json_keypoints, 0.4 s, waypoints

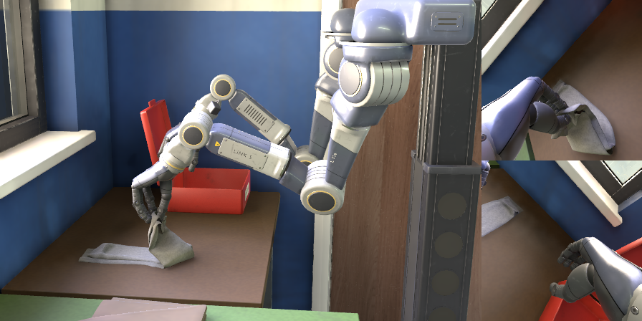R 501 -222 953, 0 0 -100, 99 13 0, 40, tips 15 19 124, 21 74 125, 4 75 125, -13 75 121, -27 77 109. L 527 26 904, 0 0 -100, -95 31 0, 0, tips 14 -34 125, 21 -50 126, 3 -49 126, -13 -47 122, -28 -49 109. Base. Camera 271 1365 1362, 4 -97 -24, -100 -5 0
{"right": {"points": [501.6, -222.3, 1072.8, 471.5, -226.0, 952.9, 531.4, -218.0, 952.8], "thumb": [15.0, 19.0, 124.4], "index": [20.6, 74.4, 125.2], "middle": [4.2, 74.6, 125.5], "ring": [-12.7, 74.7, 121.4], "little": [-27.3, 77.1, 109.3]}, "left": {"points": [527.3, 25.7, 1023.8, 517.3, 28.7, 903.9, 536.4, 22.4, 903.8], "thumb": [14.4, -34.5, 124.9], "index": [21.3, -50.1, 125.6], "middle": [3.0, -49.0, 126.5], "ring": [-12.7, -47.3, 121.9], "little": [-27.7, -48.7, 109.4]}, "base": [0.0, 0.0, 0.000]}

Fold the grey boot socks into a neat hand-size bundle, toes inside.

{"right": {"points": [501.5, -222.2, 1073.1, 471.7, -225.9, 953.1, 531.1, -217.9, 953.0], "thumb": [15.0, 19.2, 124.4], "index": [20.5, 74.4, 125.1], "middle": [4.2, 74.7, 125.5], "ring": [-12.6, 75.0, 121.1], "little": [-27.2, 77.1, 109.3]}, "left": {"points": [563.8, 21.2, 983.2, 553.9, 22.6, 863.2, 573.6, 19.1, 863.2], "thumb": [16.6, -51.9, 119.1], "index": [20.1, -42.4, 122.6], "middle": [4.1, -42.8, 123.3], "ring": [-12.7, -47.7, 121.9], "little": [-27.6, -48.7, 109.4]}, "base": [0.1, 0.0, 0.000]}
